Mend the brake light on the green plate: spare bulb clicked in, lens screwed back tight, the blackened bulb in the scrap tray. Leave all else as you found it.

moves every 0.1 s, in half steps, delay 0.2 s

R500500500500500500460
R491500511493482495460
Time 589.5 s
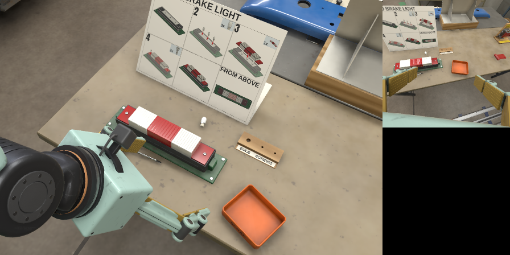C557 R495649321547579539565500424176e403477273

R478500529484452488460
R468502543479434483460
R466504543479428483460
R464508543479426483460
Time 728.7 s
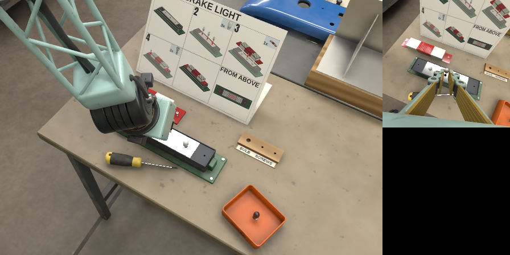C557 R487690380514587548596500471014e442505317

R500544498
R498532498
R498520498500500498500
R500514500
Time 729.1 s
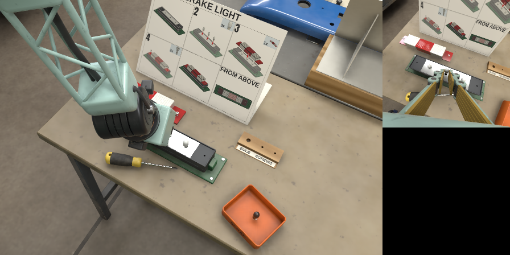C557 R487696379514587548596501471014e446510320

R500506500
hold
hold
hold
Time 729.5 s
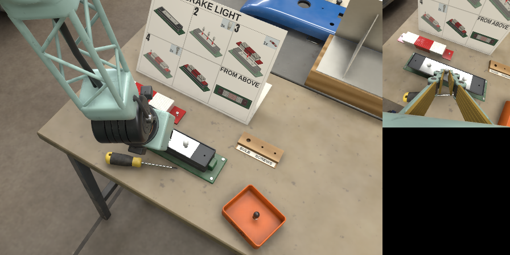C557 R486699379515586548596500471014e448512321

hold
R500504500
R500510500
R500512500
R500512500
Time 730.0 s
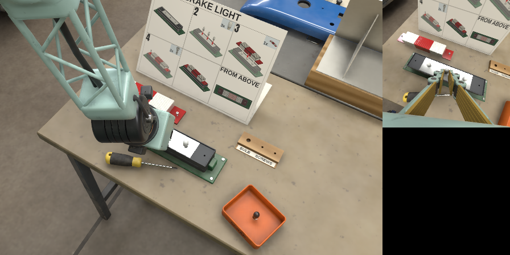C557 R486699379515587548596500471014e449512322

R500512500
R500514500
R500510500
R500500500
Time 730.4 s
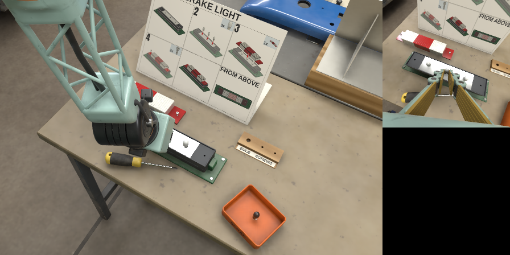C557 R486702379515587548596500471015e450514323

hold
hold
hold
hold
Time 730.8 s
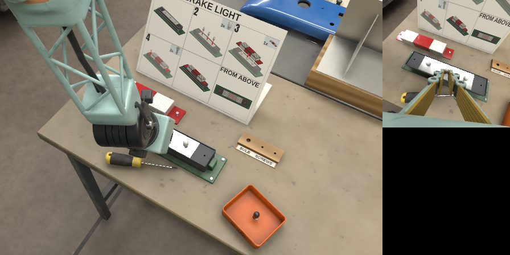C557 R486702379514586548596500471014e451515323

hold
R500504500
R500508500
R500510500
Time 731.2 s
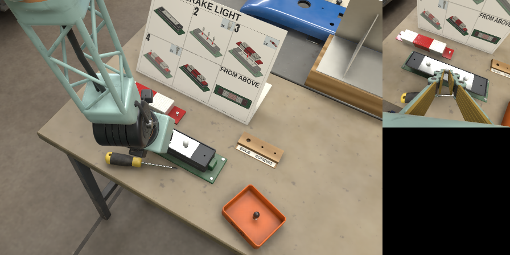C557 R486702379515586548596500471014e451515323

R500512500
hold
hold
hold
